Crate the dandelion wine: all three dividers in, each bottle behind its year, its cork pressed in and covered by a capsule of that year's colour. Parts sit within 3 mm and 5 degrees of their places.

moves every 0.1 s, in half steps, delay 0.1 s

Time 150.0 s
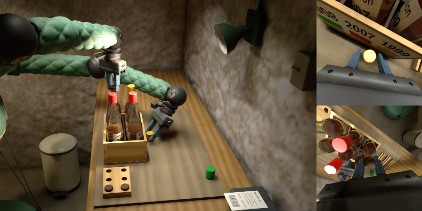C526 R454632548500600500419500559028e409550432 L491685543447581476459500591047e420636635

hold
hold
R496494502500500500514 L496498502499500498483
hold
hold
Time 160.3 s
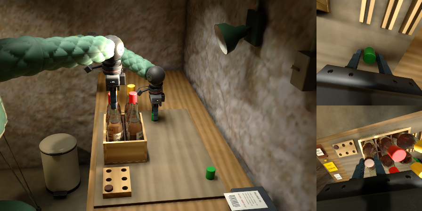C526 R460632510501600500484500599028e392559404 L497686592500600500485500599046e405617678

R494496501
hold
hold
hold
R496496502498500501514
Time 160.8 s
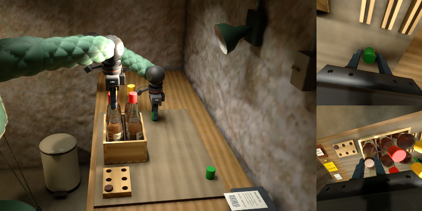C526 R460632510501600500484500599028e392559404 L497685592500600500485500599046e404616678

hold
hold
hold
R498494501500500500500
R498478501
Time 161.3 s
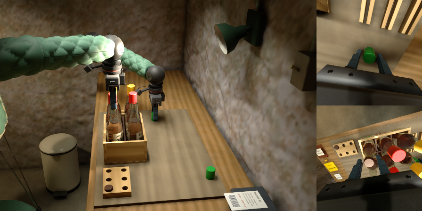C526 R460632510501600500484501599042e392559404 L497685592500600500485500599046e404616678

R496462497
R497456481
R500464462500500500500
R500486434e482534462
R500510413e476552447
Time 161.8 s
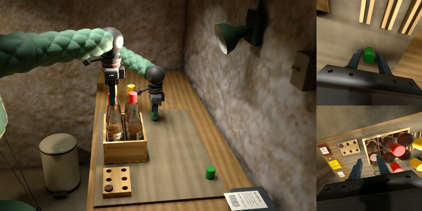C526 R460624504501600500484500599042e388558401 L497685592500600500485500599046e404616678

R500538404e477564444
R499558411e478566448
R499576419e484570454
R499582428e485566460
R499590435e488566466
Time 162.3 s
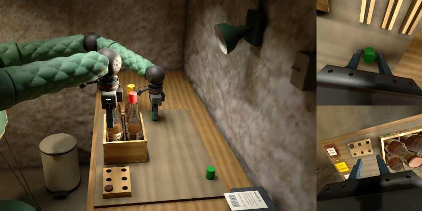C526 R461638481500600500484500599042e379575385 L497685592500600500485500599046e404616678

R499594436e490566469
R499594439
R499596439
R499596444
R500590450
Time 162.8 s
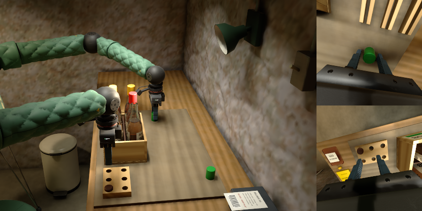C526 R461664464500600500484500599042e373593375 L497686592500600500485500599046e404616678

R499580460e501540493
R497568470
R498550483500500500500
R497532495
R498516501
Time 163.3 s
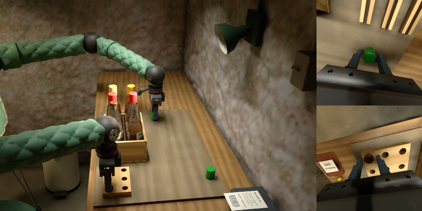C526 R461683456500600500484500599042e370603371 L497685592500600500485500599046e404616678

hold
hold
hold
R498496501500500500460
hold
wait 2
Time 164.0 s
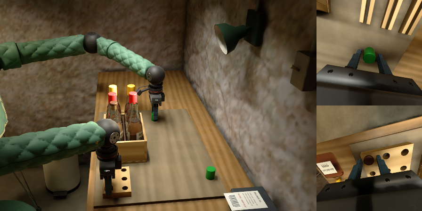C526 R462684456500600500484500599033e370603371 L497686592500600500485500599046e404616678

R496496500
hold
R496486502
R498468501
R499444507
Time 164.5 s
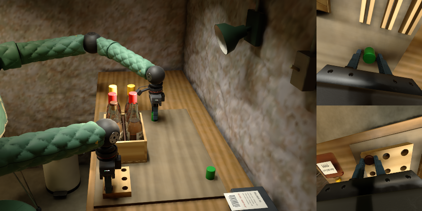C526 R461683456500600500484500599028e370603371 L497686592500600500485500599046e404616678

R501422515
R506408531e526452522
R512404548e539436534
R517408561e551422547
R519412567e554420553
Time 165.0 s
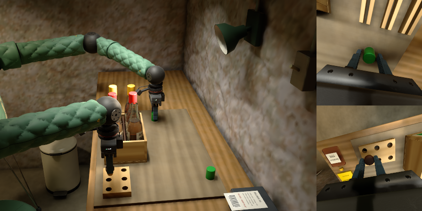C526 R463664462500600500484500599028e372595374 L497685592500600500485500599046e404616679

R519414572e554424557
R518416575
R519420576
R519420576
R522418577
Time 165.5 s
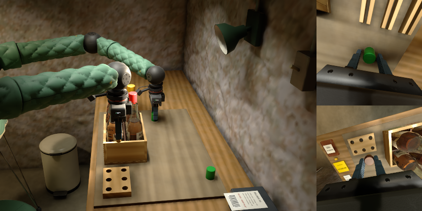C526 R469643480500600500484500599028e383575387 L497686592500600500485500599046e404616678

R520420578e550444571
R521426580
R522436582
R522450577
R520464571
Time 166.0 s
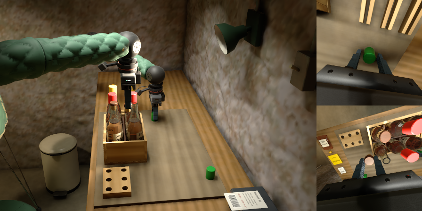C526 R475625500500600500484500599028e392559404 L497686592500600500485500599046e404616678

R514484554
R507500533
R501506515
hold
hold
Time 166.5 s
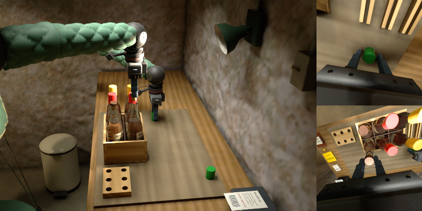C526 R479621512500600500484500599028e398554414 L497686592500600500485500599046e404616678

R496496502
hold
R496500502
R496504502
R498510501
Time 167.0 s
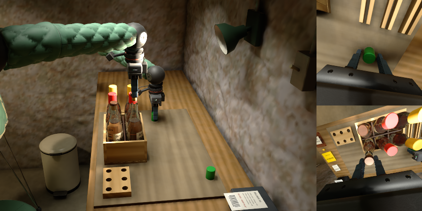C526 R479622513500600500484500599028e398554414 L497686592500600500485500599046e404616678

R498514501
R496516502
R496512502
R496506502
hold
